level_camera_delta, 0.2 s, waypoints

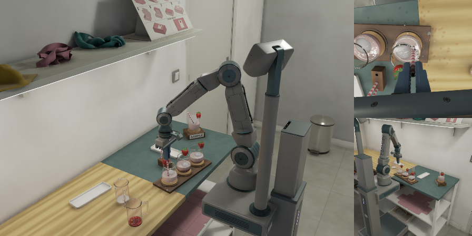R -66 837 1375, 2 100 6, -56 6 -82, 7. Base. Camera 1015, -1 42 91, 100 2 0

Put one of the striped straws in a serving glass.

R500522500500500500501 B500500500
